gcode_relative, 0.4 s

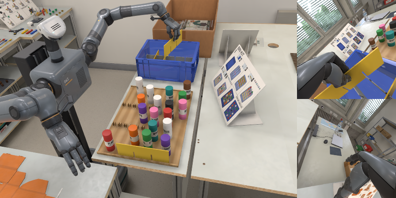R 482 -478 1228, -1 1 -100, 87 -49 -1, 96, tips 17 -13 122, 29 106 123, 6 107 125, -18 107 121. L 507 591 1155, 7 -3 -100, -97 24 -7, 0, tips 17 -39 123, 24 -53 125, 6 -53 124, -13 -42 57. Camera 957 -864 1895, -33 70 -63, 93 36 -8

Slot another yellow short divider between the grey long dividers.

T2 G91 G1 X1.2 Y0.2 Z-34.8 A-0.3 B-0.3 C4.5 S0.0
